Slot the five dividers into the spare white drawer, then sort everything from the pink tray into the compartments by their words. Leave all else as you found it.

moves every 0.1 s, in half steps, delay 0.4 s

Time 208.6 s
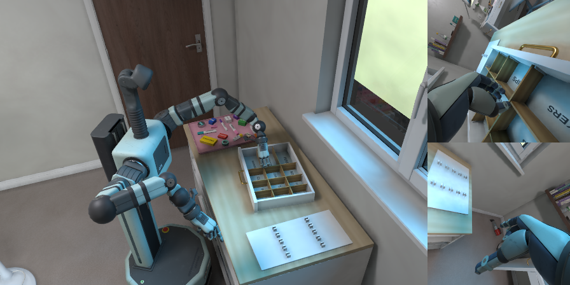C537 R477756445500600500587500451061t513489603i512590604m505537562r492534555e396696430 L542799589512599495499505600016t512475604i518446605m503447605r489446602e490707617

L497466501
L498480499
hold
hold
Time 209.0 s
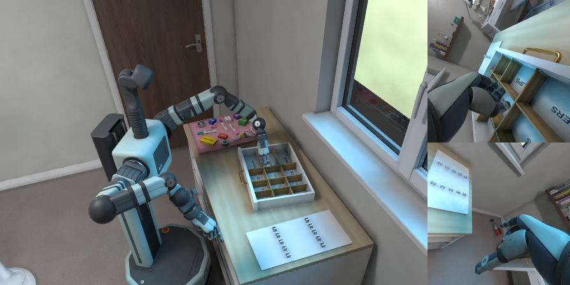C537 R477756445500600500587500451061t513489603i512590604m505537562r492534555e396696430 L542792589512599495498506600016t512475604i518447605m503446605r489446602e488702617

L497498501
hold
Lt500502501i499497501m500501499
Lt500510502i499488502m501508493r501505497
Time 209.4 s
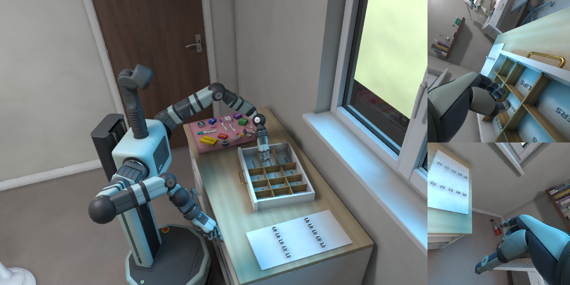C537 R477756445500600500587500451061t513489603i512590604m505537562r492534555e396696430 L542788589512599495499505600016t512475604i518447605m503446606r489446602e488700617

Lt500522502i497476501m501516479r502516486
Lt500530499i496470498m502516466r502522467
Lt500527497i496476496m501509466r501515463
Li497486497m501503480r501505469
Lm500501492r501500486
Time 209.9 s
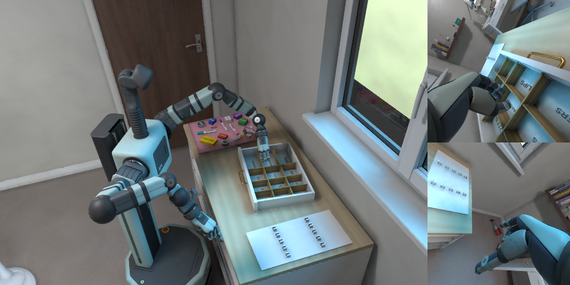C537 R477756445500600500587500451061t513489603i512590604m505537562r492534555e396696430 L542788589512599495499506600022t512480605i517440607m504451602r490449600e488700617

Lm500500496r501500494
Lm500499497r500499497
Lt500499500r500499497
L494500510500498500500t500491501i500504501
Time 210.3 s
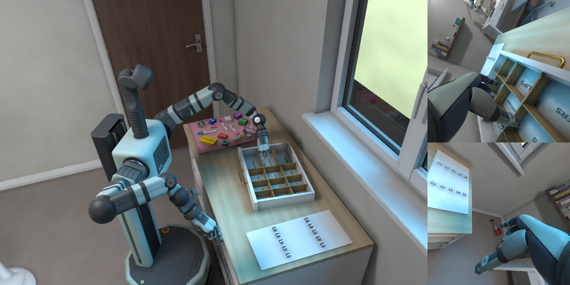C537 R477756445500600500587500451061t513489603i512590604m505537562r492534555e396696430 L542788589512599495499506600058t512509604i513411604m505464566r491467560e488700617

L488500523499494502500t500488502i500507502
L482498545501488503500t500486501i500509501
L473498568501484503500t500487500i500510500
L464498583501482503500t500489500i500511500
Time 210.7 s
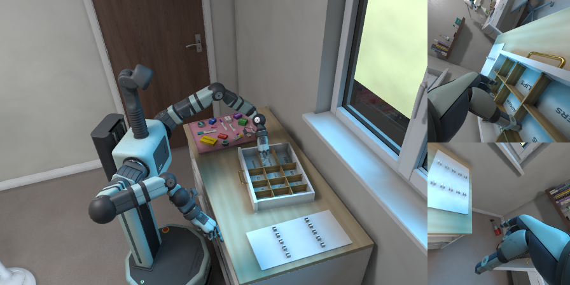C537 R477756445500600500587500451061t513489603i512590604m505537562r492534555e396696430 L542788590512599495498505600058t512508603i513412604m505463563r492466556e487700617

L462498591501480503500t500495500i500511500
L461498596500478504500t500495500i500511500
L461498596500476504500t500496500i500505500
L460498595501478505500i500504500
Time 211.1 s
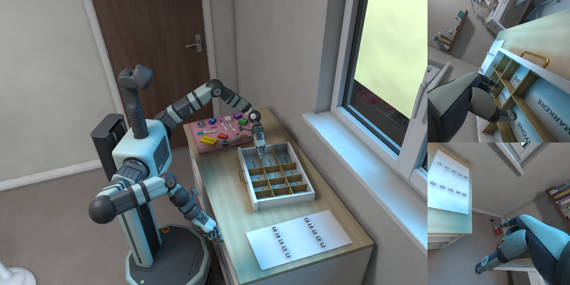C537 R477756445500600500587500451061t513489603i512590604m505537562r492534555e396696430 L537788603510599496487505599036t512492604i513424605m505463563r492466555e484696624

L460498595501478505500t501500500
L460500595500478504500t501493499i501510499m500500499r500500499
L460500595500478504500t500499500i500501500m500500499r499500500
L461498596502478504500t500494499i500506499r499500500
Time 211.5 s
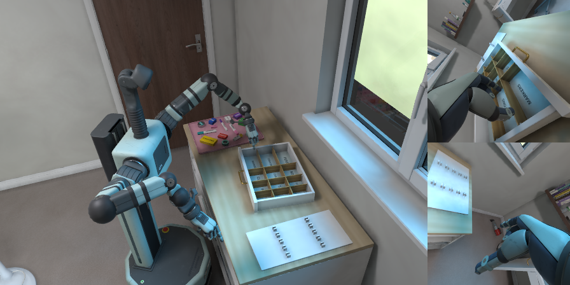C537 R477756445500600500587500451061t513489603i512590604m505537562r492534555e396696430 L528788624507600498470504595026t512487605i513433605m505463563r492466555e477694634

L462498594502478504500t500502500i500496500m500500501r500500501
L461498593501478505500i500497500m500500501
L460498595500478504500
L464508588501480503500
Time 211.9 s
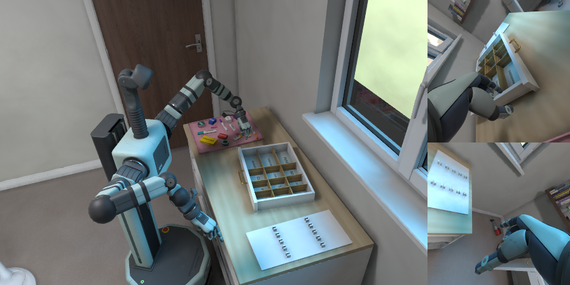C537 R477756445500600500587500451061t513489603i512590604m505537562r492534555e396696430 L519788646504600499453503588021t513484604i513438605m505463562r491466555e470694645

L470526573501482503500
L480534549501488503500
L489534522502494501500
L495522504
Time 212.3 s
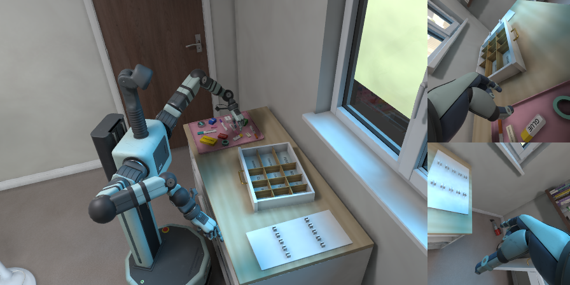C537 R477756445500600500587500451061t513489603i512590604m505537562r492534555e397696430 L511789666501600499440501580023t513486604i513436605m505463563r492466556e462698654

L498508499
hold
hold
hold
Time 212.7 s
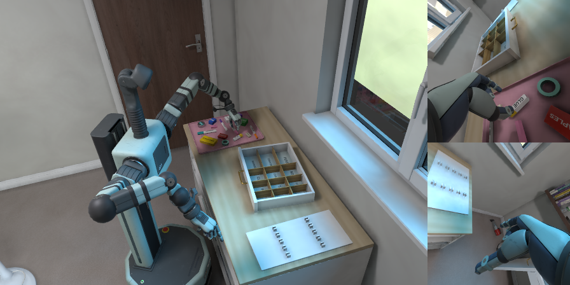C537 R477756445500600500587500451061t513489603i512590604m505537562r492534555e397696430 L508796673500600500435500576024t513486604i513435605m505463563r492466556e460705659

L498514496
L499530495
L498544496
L498554496
L498552499500500500500
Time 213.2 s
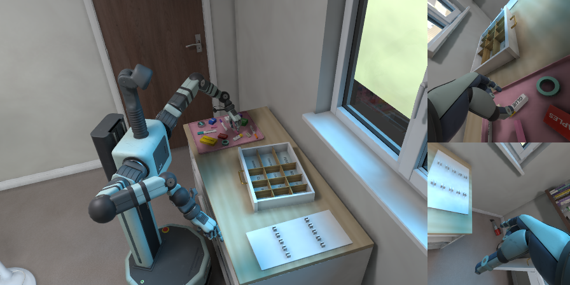C537 R477756445500600500587500451061t513489603i512590604m505537562r492534555e397696430 L509797673500600500435500576024t513486604i513435605m505463563r492466556e460705659

L498544499
L498534499
L499524497
L498512499
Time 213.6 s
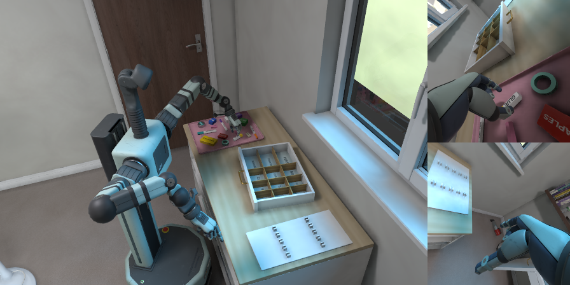C537 R477756445500600500587500451061t513489603i512590604m505537562r492534555e397696430 L508808672500600500435500576024t513486604i513435605m505463563r492466556e461714661

hold
hold
hold
Li499500500
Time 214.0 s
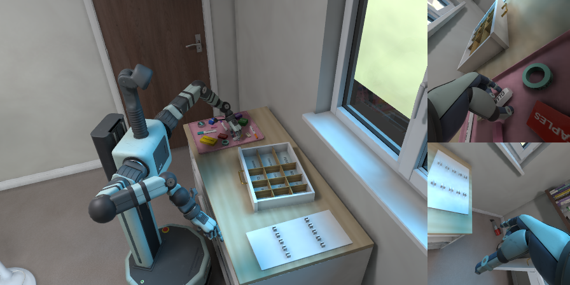C537 R477756445500600500587500451061t513489603i512590604m505537562r492534555e397696430 L509815672500600500435500576024t513486604i513435605m505463563r492466556e461718662

hold
L498496499t500496500i500503500
L498492499i500504500
L498492499t500496500i500504500
Lt500496500i500504500
Li500504500
Lt500497500i500504500
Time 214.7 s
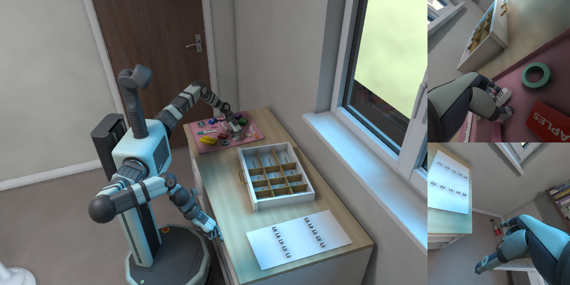C537 R477756445500600500587500451061t513489603i512590604m505537562r492534555e397696430 L509814672500600500435500576022t513484604i513436605m505463563r492466556e461718662

Lt500497500i500504500
Lt500497500i500504500
Lt500497500i500504500
Lt499497500i500504500
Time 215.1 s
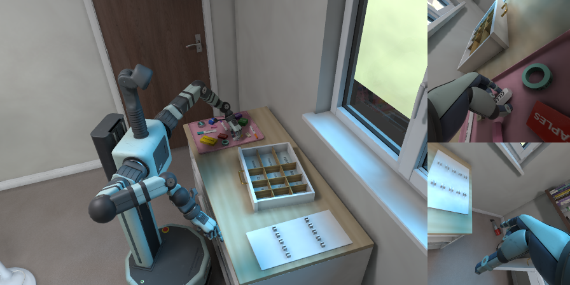C537 R477756445500600500587500451061t513489603i512590604m505537562r492534555e397696430 L508814672500600500435500576015t513480604i513441605m505463563r492466556e461717662

Lt499499500i500501500
Lt500495499i501505499m500500498r500500498
Lt501494498i501506498m500500497
Lt501492498i501508498r500500497
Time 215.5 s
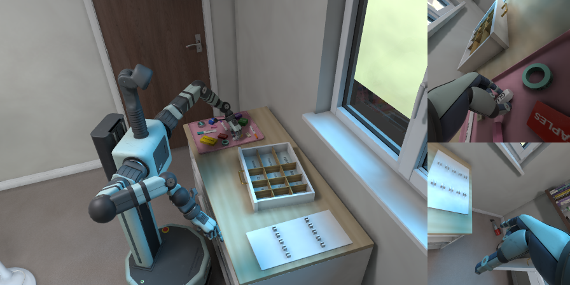C537 R477756445500600500587500451061t513489603i512590604m505537562r492534555e397696430 L509814672500600500435500576011t513478604i513444605m505463563r492466556e461717662

Lm500500497
Lm500500497r500500498
L498494499r500500498
L498482499m500500497r500500498
